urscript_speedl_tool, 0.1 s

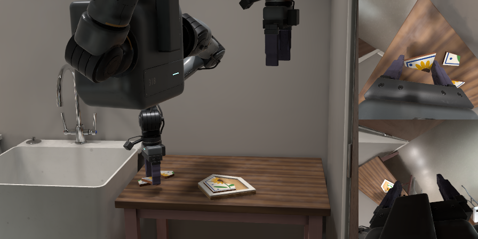R 232 167 1353, 0 100 0, -43 0 -90, 94. L -115 639 1896, 0 100 0, -32 0 95, 71. Base. Camera 1496, -1 22 97, 100 4 0

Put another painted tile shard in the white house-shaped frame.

speedl(in_tool([0.000, 0.000, 0.000, 0.00, 0.00, 0.00]), a=5) # right
rq_move(0) # right
speedl(in_tool([-0.159, 0.023, -0.026, 0.00, 0.01, 1.70]), a=5) # left
rq_move(85) # left
set_base([0.000, 0.000, 0.00])
